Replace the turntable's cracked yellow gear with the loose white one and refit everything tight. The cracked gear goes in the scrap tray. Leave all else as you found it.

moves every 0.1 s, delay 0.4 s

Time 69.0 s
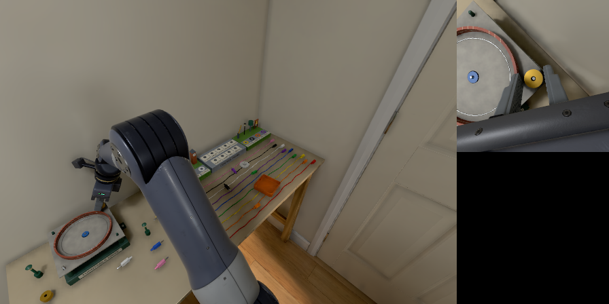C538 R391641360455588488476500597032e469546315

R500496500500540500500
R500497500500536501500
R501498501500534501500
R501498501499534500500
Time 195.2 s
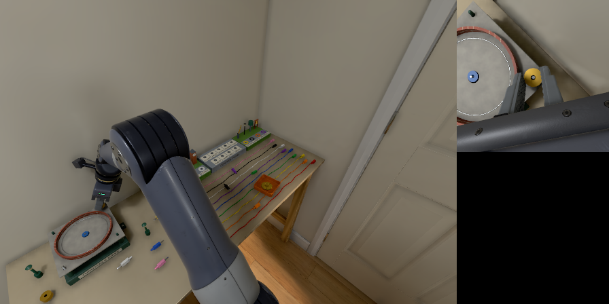C538 R391641360454588489477500597024e470546315

R500500501499535501500
R500500501499534501500
R500500501499534501500
R500500501499533501500
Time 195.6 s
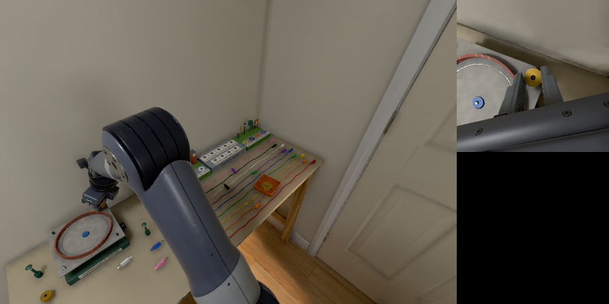C538 R391641360455588513526499597024e471542309

R500500501499533501500
R501500501499538501500
R501500501500544501500
R501500501500548501500
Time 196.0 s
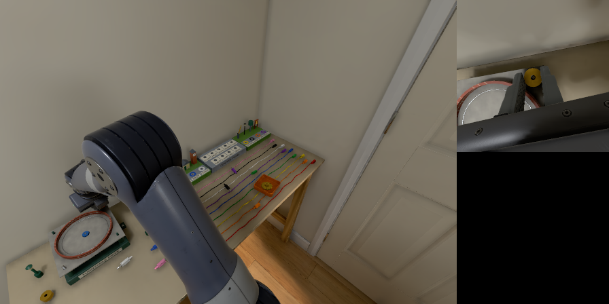C538 R392641361467588534570499571024e469541303

R502500501500552501500
R502500501500542501510
R501500501500520501507
hold
